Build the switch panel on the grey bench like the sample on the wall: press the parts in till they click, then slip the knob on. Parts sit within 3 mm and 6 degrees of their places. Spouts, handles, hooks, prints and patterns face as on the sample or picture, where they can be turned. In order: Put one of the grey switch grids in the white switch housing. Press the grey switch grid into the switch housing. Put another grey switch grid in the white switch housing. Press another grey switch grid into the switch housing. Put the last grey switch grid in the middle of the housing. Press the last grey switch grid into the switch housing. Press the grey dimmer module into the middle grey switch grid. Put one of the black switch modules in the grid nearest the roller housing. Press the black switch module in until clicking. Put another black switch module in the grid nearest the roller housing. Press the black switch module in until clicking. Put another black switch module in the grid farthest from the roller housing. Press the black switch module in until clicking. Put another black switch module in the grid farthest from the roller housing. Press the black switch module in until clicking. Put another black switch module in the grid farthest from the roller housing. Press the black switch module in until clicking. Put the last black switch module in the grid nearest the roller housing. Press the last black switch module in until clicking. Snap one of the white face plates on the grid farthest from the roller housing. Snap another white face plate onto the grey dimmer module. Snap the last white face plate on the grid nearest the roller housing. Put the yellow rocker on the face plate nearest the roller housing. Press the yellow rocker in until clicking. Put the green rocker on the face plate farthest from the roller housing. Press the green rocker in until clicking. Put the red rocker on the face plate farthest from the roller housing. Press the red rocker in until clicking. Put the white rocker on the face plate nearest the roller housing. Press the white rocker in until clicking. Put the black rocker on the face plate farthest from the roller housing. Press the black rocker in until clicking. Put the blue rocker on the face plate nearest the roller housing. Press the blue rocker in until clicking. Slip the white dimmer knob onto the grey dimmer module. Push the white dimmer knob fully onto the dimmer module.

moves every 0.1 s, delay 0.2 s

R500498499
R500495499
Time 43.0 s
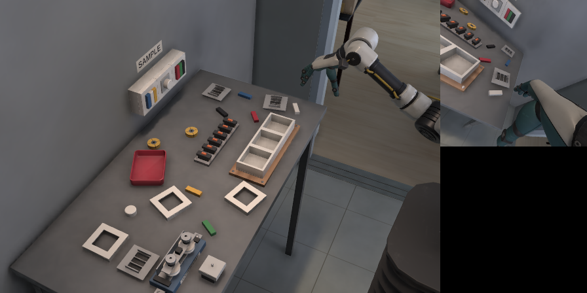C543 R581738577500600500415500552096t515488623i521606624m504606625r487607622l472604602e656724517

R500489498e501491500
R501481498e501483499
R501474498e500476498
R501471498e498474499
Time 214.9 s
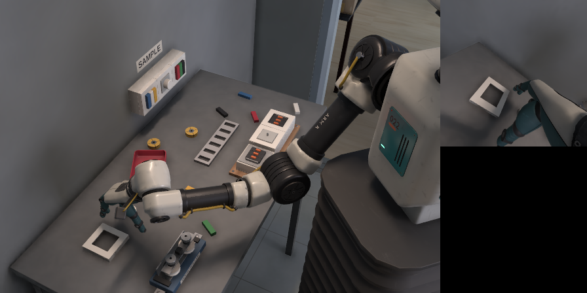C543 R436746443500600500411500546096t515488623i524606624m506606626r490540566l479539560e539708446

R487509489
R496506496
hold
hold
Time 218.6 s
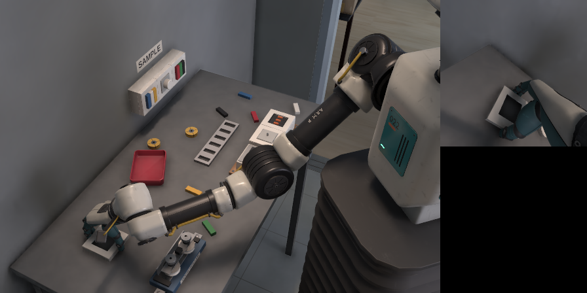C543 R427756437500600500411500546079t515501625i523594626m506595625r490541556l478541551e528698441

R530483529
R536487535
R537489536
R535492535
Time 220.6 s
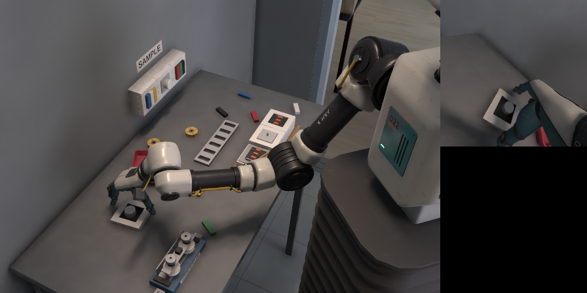C543 R441750460501600500406501534096t515488623i523602626m506606626r490540566l478539560e543713461

hold
R500504498
R499510498501501500500
R499512499
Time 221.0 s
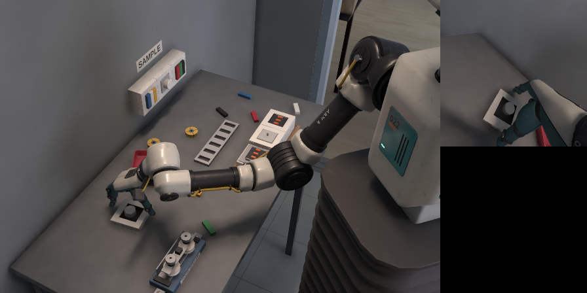C543 R441751460500600500406500533096t515488623i523602626m506606626r490540566l478539560e543712461

R500511499
R501506500
hold
R501498500
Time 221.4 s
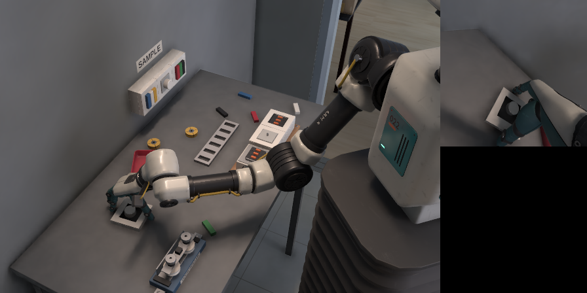C543 R440756459500600501406500534096t515488623i523602626m506606626r490540566l478539560e543712460

hold
hold
R501498499t500512502i500491500m500488500
hold
Rt500512500i501491499m500489499
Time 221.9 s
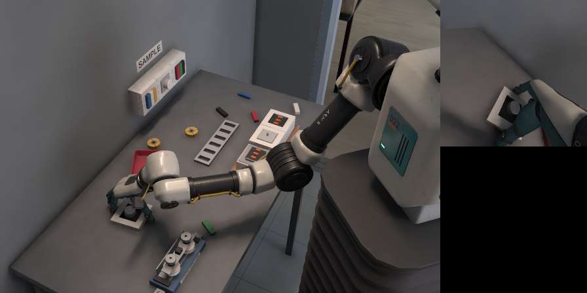C543 R440756460500600501406500534096t515488623i523602626m506606626r490540566l478539560e543712460

Rt500503500i501502500m500500499
Rt500507501i500499501m500498500r500501499l501500499
Rt500515502i499493501m500493500r500500497l501500497
Rt501521501i499488501m500489500
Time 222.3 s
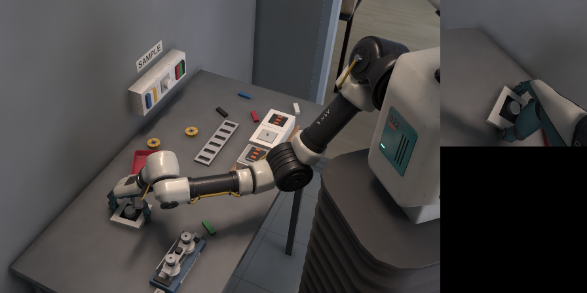C543 R440756460500600501406500534083t515498624i524596626m506596625r490540566l478539560e543712460

Rt501520501r500500497l501500497
Rt501522500i499487501m500487500r500500497l501501497
hold
Rr500501497l500500498
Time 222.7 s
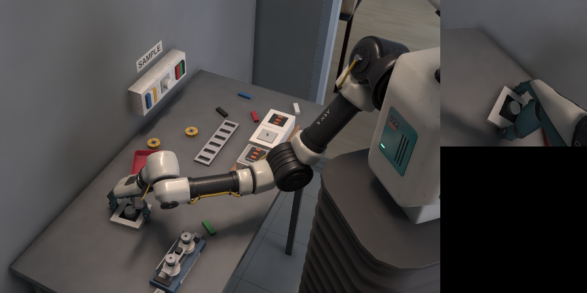C543 R440756460500600501406500534079t515500625i524594626m507595625r490540562l479539556e543712460

Rt501523500l500500498
hold
R501497499r500501498l500501498
R501490499
R502482500
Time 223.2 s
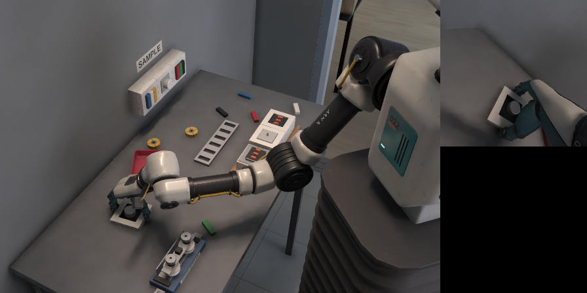C543 R440756460500600501406500534079t515500625i523594626m507594626r490541559l479540553e543712460

R507476505500501501500r500501498l500501499
R515475511
R525476518500502500500
R533477524500503499500
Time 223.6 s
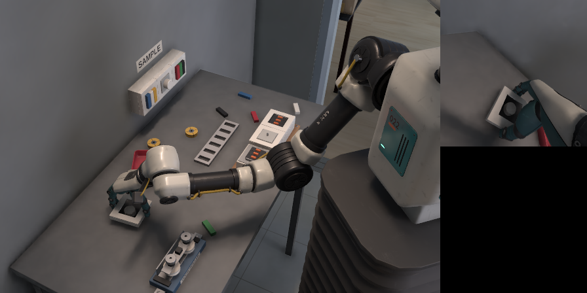C543 R441751460500600501406500534079t515500625i523594626m507594626r490542557l478541551e544713461

R537478528500504499500
R538480529500504500500
R537483528500504500500
R533487525500504500500
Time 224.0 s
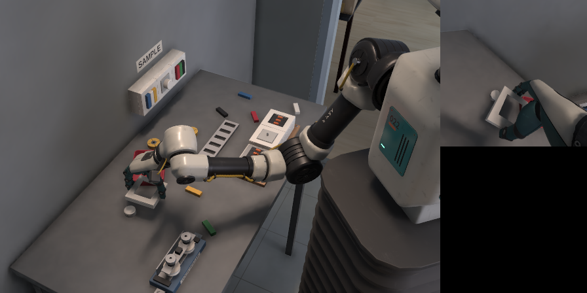C543 R453742470500600501407500538079t515500625i523594626m507594626r490542556l478541551e552716471

R525493519500503499500
R516499511
R507501504
R502499500
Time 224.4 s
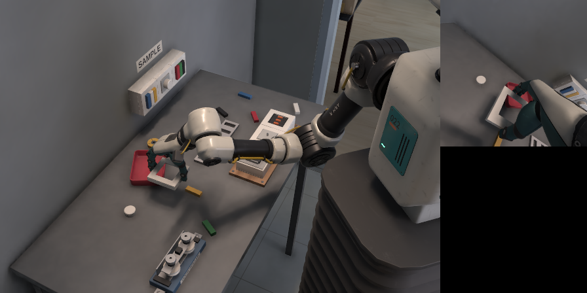C543 R466737480499600500410499543079t515500625i523594626m507594626r490542556l478541551e562717486

hold
hold
hold
hold
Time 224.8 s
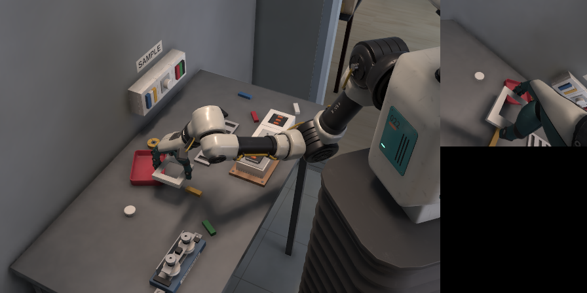C543 R468737481500600500410500543079t515500625i523594626m507594626r490542556l478541551e564716488

hold
R500500500
hold
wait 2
B497500500
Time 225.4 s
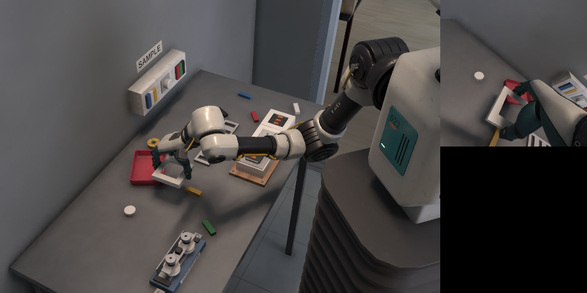C543 R468738482500600500410500543079t515500625i523594626m507594626r490542556l478541551e564716488

B487500500
B473499501
B459498501
B449498501
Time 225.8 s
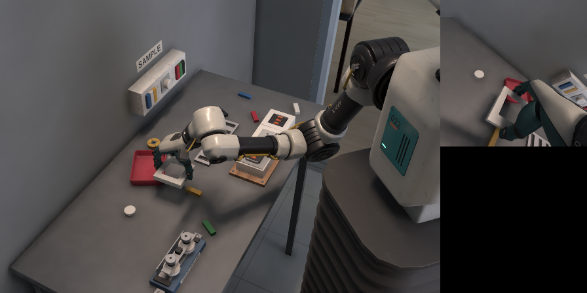C543 R471738483501600501410500543079t515500625i523594626m507594626r490542556l478541551e569716490

B442498501
B439498501
B441498501
B446498500
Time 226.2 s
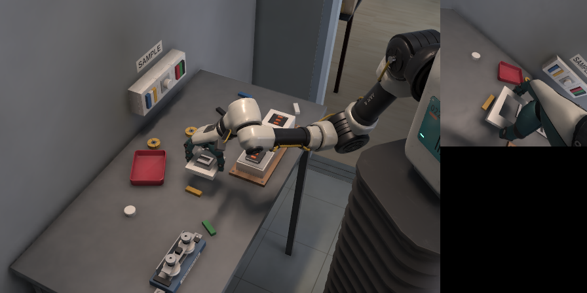C543 R493738490500600500409500542079t515500625i523594626m507594626r490542556l478541551e586716497

B455499500
B466499501
B480499501
R496500497
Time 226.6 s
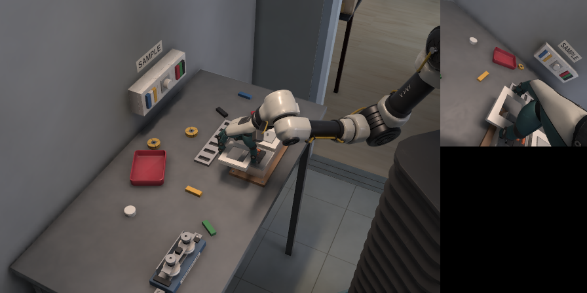C543 R516737498500600500409500542079t515500625i523594626m507594626r490542556l478541551e611716505

hold
hold
hold
hold
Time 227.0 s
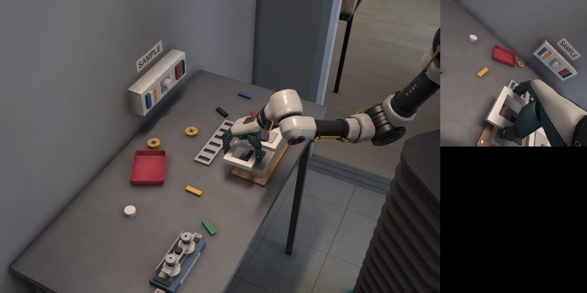C543 R515738498500600500409500542079t515500625i523594626m507594626r490542556l478541551e612716505

hold
hold
hold
hold
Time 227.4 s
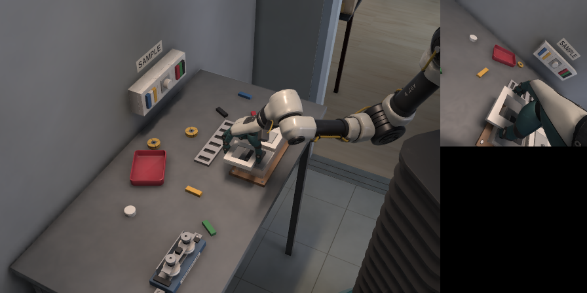C543 R516738498500600500409500542079t515500625i523594626m507594626r490542556l478541551e612716506

R505497503
R511495508500501500500
R519497513500502500500
R522501515500502500500
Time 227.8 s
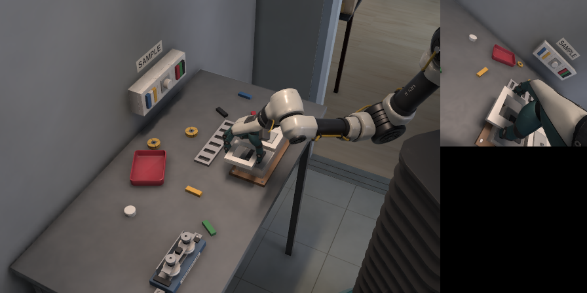C543 R517737499500600500409500542079t515500625i523594626m507594626r490542556l478541551e613716507

R518505512500502500500
R511505507
R505503503
hold
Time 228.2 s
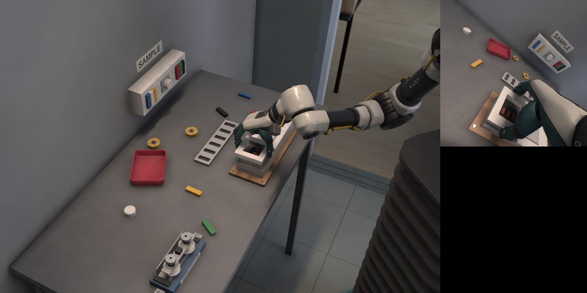C543 R525739505500600500411500545079t515500625i523594626m507594626r490542556l478541551e620713517

hold
hold
hold
hold
hold
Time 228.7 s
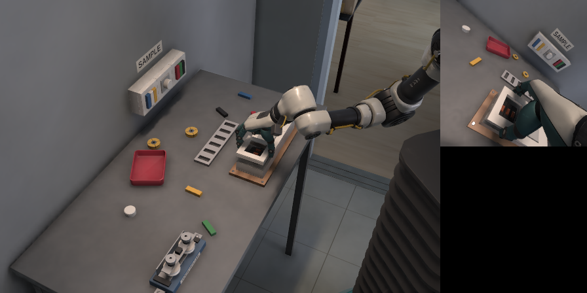C543 R525739506500600500411500545079t515500625i523594626m507594626r490542556l478541551e621712519

hold
R500502499500501500500
R501505499
R501507499
R501508500
R501508501
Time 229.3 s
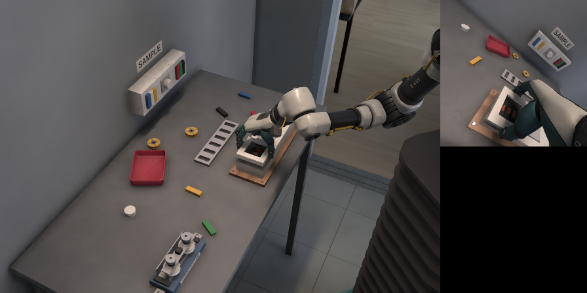C543 R526741506500600500411500546079t515500625i523594626m507594626r490542556l478541551e622713518

R501507500
R501504499
R500501499
R500499499
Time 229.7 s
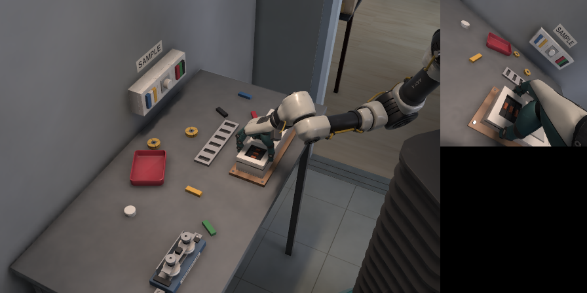C543 R526745506500600500411500546079t515500625i523594626m507594626r490542556l478541551e623713518

hold
Rt502522500i499487500r500501500
R501502499t502528499i498484500m500486498
R502507500t502530499i498483501m500485499
R502511500t502531499
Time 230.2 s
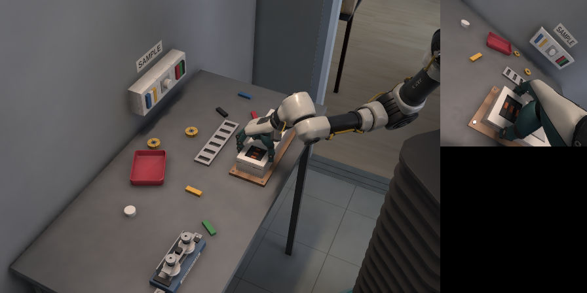C543 R526745506500600500411500546079t515500625i523593626m507594626r490543556l478541551e623713518

R503515501i499484501m500486499
R504517501t501532499i500486501
hold
hold
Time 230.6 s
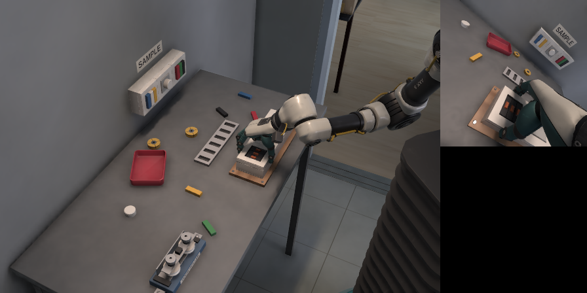C543 R526746506498600500411498545079t516500625i523593626m507593625r490543556l478541551e624713518

hold
R501504499
R500495498
R499494498
hold
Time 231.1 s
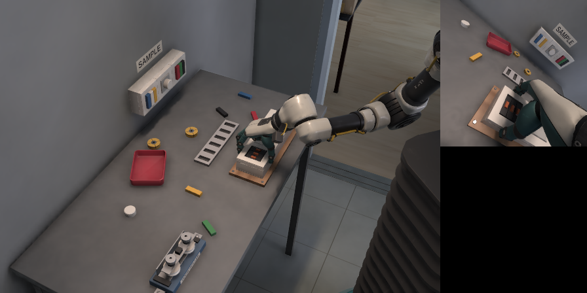C543 R526746506499600500411499546079t516500625i524594626m507594625r490543556l478541551e624713518

R500495498
hold
hold
R499497498t500516501i500492501m500492500
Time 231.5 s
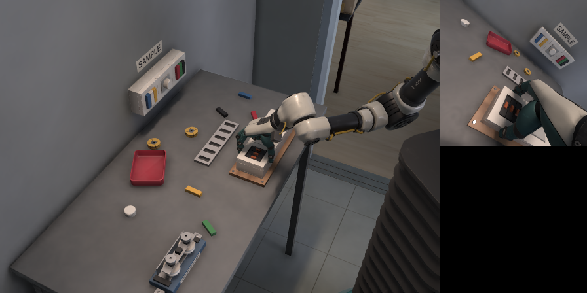C543 R526745506500600500411500546079t516500625i524594626m507594625r490543556l478541551e624713518

R499498498t500499500i500499500m500499500
Rt500498500i500502500m500502500
R500499499t500497500i500502501m500504500
Rt500495500i500507500m500508500r500499502l500499501
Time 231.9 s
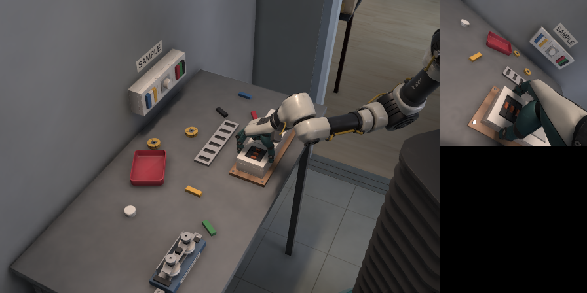C543 R526745506500600500411500546082t515498625i524595626m507595625r490543556l478541551e624714517

Rt500494499r500500504l501497503
Rt500496499r500499503l501498505
R501499499r500498506
R500497499t500496499i500504499m500504500r500498505
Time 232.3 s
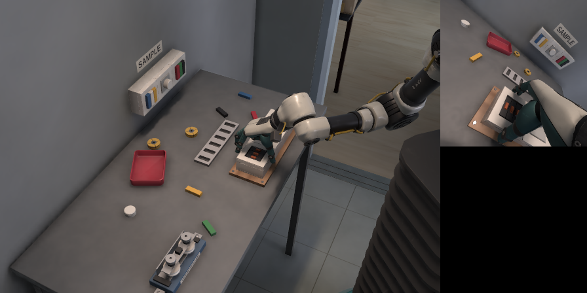C543 R526745506500600500411500546095t515492624i524601626m507602625r490542559l479539553e624713518

R498489497r500499505l500500502
R494480495i500503499
R483477489l500500502
R471479482500501500500
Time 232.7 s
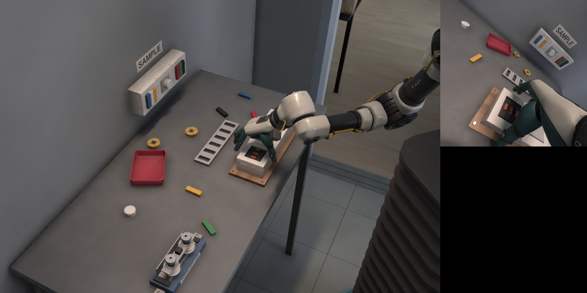C543 R525743506500600500411500546096t515488623i524604625m507606625r490540565l479539557e623713518

R460488476l500500502
R456497473500501500500
R455506473
R456510473500501500500
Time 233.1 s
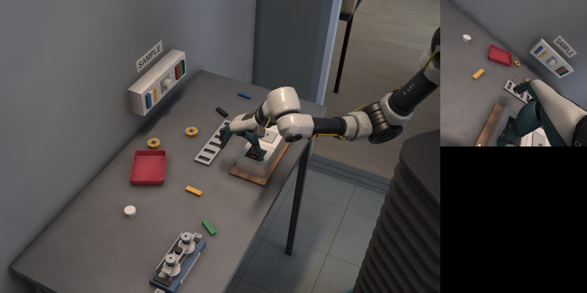C543 R510737497500600500412500547096t515488623i524606624m507606625r490540566l478539559e606716501

R457515474
R458517475500501501500
R462520478501501501500
R467521481
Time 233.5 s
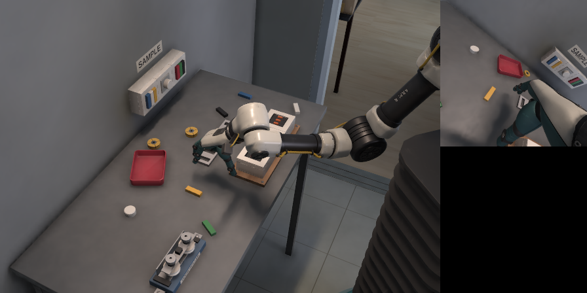C543 R494742488501600499412501548096t515488623i524606624m507606625r490540566l478539559e594714487

R478519487500501501500
R489514493
R497508498
hold
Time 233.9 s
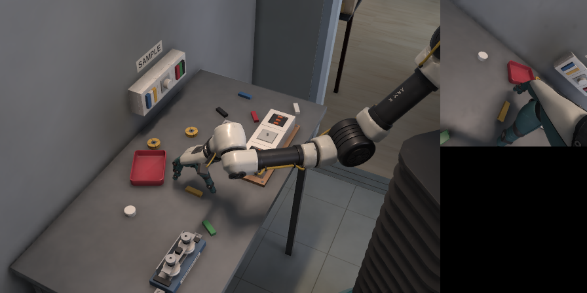C543 R481751481501600500413501549096t515488623i524606624m507606625r490540566l478539559e583707476

hold
hold
R501498499
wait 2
R502497500
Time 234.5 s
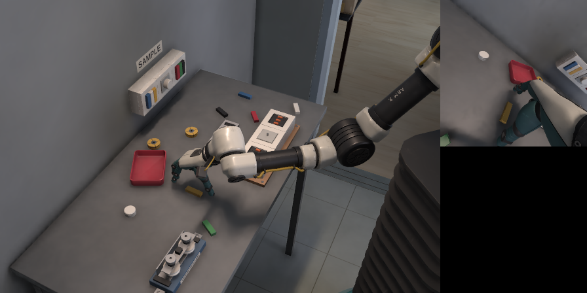C543 R481752481500600500413500549096t515488623i524606624m507606625r490540566l478539559e583707476

hold
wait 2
Rm500499500
R501498499i497500500m499483499
Ri494500500m498456487
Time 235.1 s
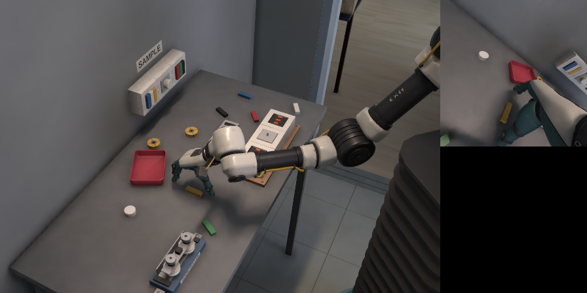C543 R481752481500600500413500549096t515488623i524606624m507606625r490540566l478539559e583707476

Ri493500499m499444463
Ri495500499m500461455
Rm501483469
hold
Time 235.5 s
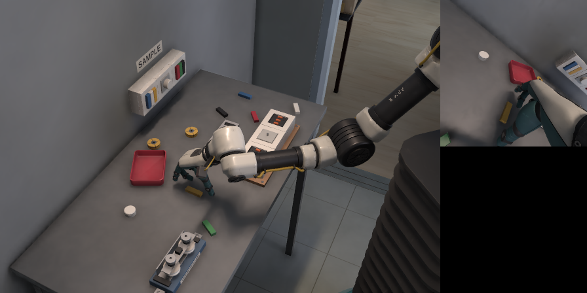C543 R481752481500600500413500549074t515488623i516605624m505548591r490540566l478539559e583707476

Rm501498493
hold
hold
hold
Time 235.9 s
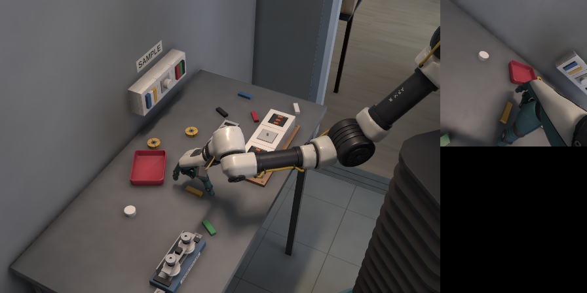C543 R481752481500600500413500549072t515488623i516605623m506543576r490540566l478539559e583707476

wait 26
R501504500t500504501i499492502
R501509500t500512501i499481502
R501512500t500513501
R501510499t500513500i500488500
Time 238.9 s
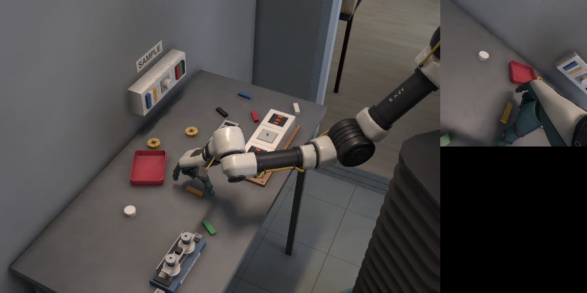C543 R481753481500600500413501549067t515490624i515600625m506543574r490540566l478539559e583707476

R501505499t500512500i501488500
Rt500513500i500488500
Rt500513500i500488500
Rt500511500i500493500
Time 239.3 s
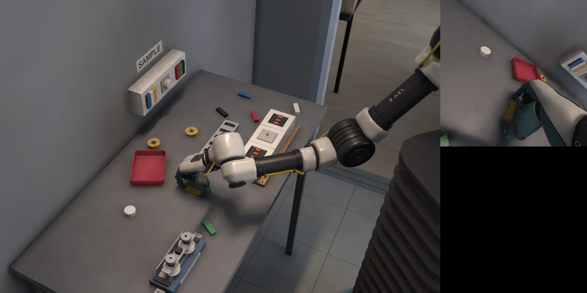C543 R481757481500600500413500549043t515506624i515584625m506543574r490540566l478539559e583707476

Rt500505500i500498500
Rt500500499i501495499
Rt500504499i501490498m500500497r500500497l501501498
Rt501507499i502488498
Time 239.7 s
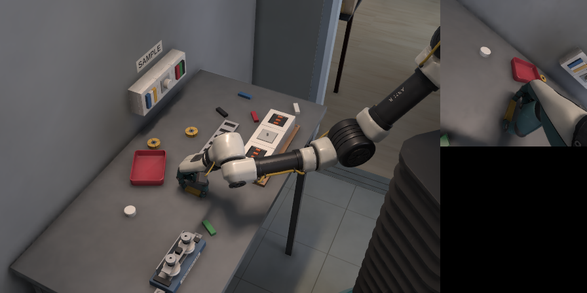C543 R481757481500600500413500549029t515516625i515576626m506543574r490540566l478539559e583707476

Rt501510499m500500497r500500497l501501497
Ri501490499m500500497r500500497
Rm500500497l500500498
Rm500500497r500500497l500500498
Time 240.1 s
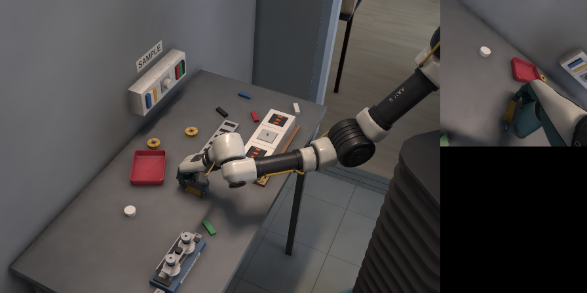C543 R481757481500600500413500549029t515514624i515574625m506543571r490540563l479540557e583707476

hold
Rm500500497r500500497l500501498
hold
R503494500m500500497r499501498l500501498
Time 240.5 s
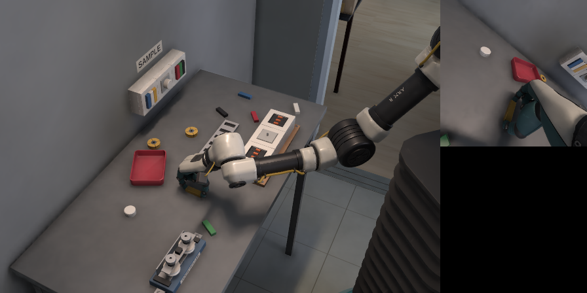C543 R481757481500600500413500549029t515515624i515574625m507543567r491540559l479540554e583707476

R506485502
R514476508
R525471515t501510499m500501499r500501499l500501499
R535472521500499500500
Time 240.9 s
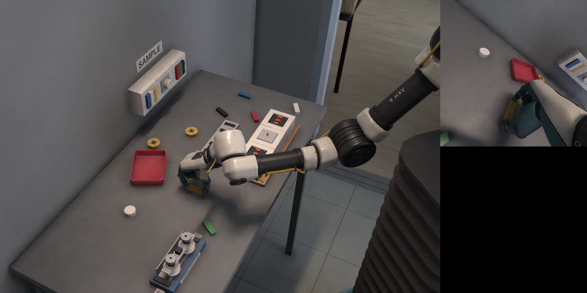C543 R483752482500600500413500549029t515514624i515574625m507543564r490541557l478541552e585709478

R540474525
R543478527500499500500m500501499r500502499l500500499
R543480526500498500500
R544483527
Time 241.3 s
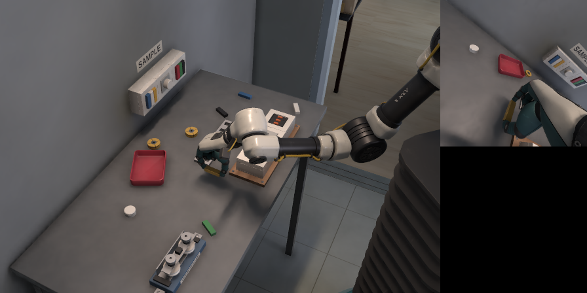C543 R497743491500600500412500548030t515514624i515574625m507544563r490542556l478542551e594714486

R545485528
R544489527500499499500
R541492525
R533497520500499499500
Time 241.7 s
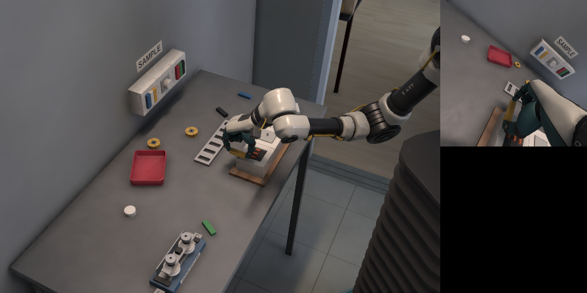C543 R515737502499600500412499547030t515514624i515574625m506545562r490543556l478542551e609715506

R522503512
R512505505
R504502501
hold
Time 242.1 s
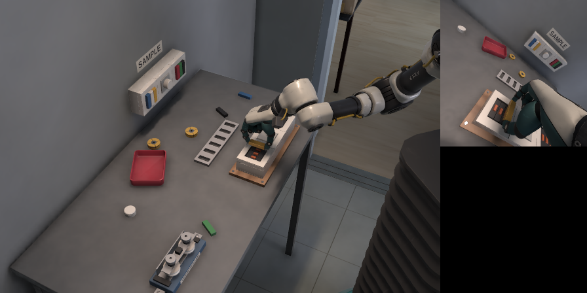C543 R527737509500600500411500546030t515514624i515574625m506545562r490543556l478542551e621708527

hold
hold
hold
hold
hold
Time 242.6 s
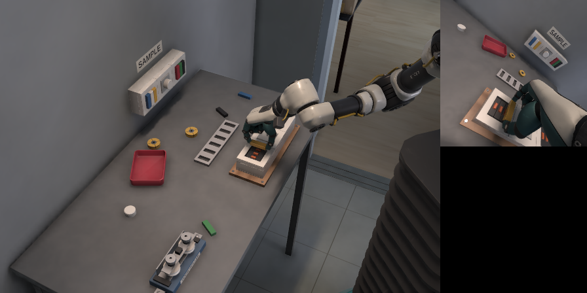C543 R527737510500600500411500546030t515514624i515574625m506545562r490543556l478542551e622706529

R499500499
hold
hold
R500498498
hold
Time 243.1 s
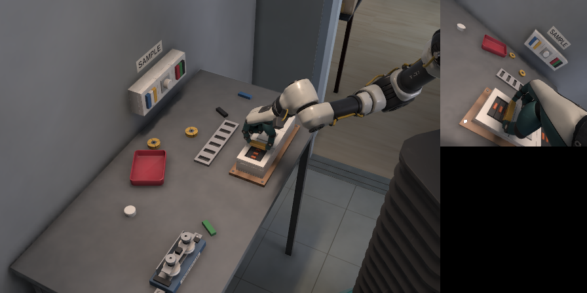C543 R527738510500600500411500546030t515514624i515574625m506545562r490543556l478542551e622706529

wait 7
R501503499501499500500
R501507499501498500500
R501509499
R500508499
R500505499
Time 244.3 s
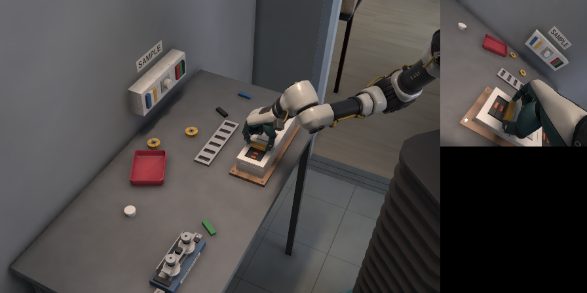C543 R527739510500600500410500544030t515514624i515574625m506545562r490543556l478542551e623707528

R500502499
hold
hold
R500499499t500505500i500495500
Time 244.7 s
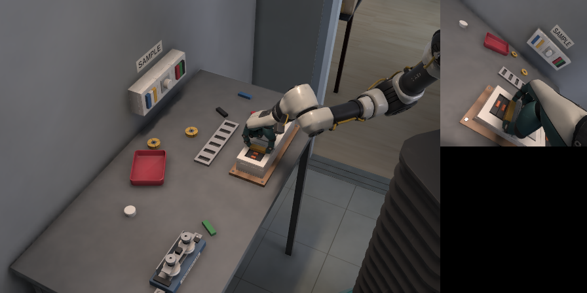C543 R527742510500600501410500544030t515514624i515574625m506545562r490543556l478542551e624708527

Rt499500500i500499500
Rt500498500i500502500
R500497499t500496500i500504500
R500491499500501500500t500492500i500511500m500499503r500499502l500499501
